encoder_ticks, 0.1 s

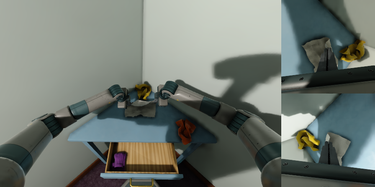R joints 48 30 -66 99 -141 74 -30, 660 -109 911, 39 17 -91, -92 1 -39, 2. L joints 45 26 -65 93 -143 72 -34, 667 86 875, 38 -18 -91, 92 -2 39, 2. Torso joints 875. Base. Head 0 49. Camera 135 0 1597, 66 0 -75, 0 -100 0
2588,2393,1293,3179,445,2895,1710,2,2558,2346,1305,3110,418,2863,1660,2,875,0,0,2048,2048,2601

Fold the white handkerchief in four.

2559,2402,1284,3210,405,2887,1736,4,2544,2352,1301,3127,396,2857,1673,2,875,0,0,2048,2048,2601
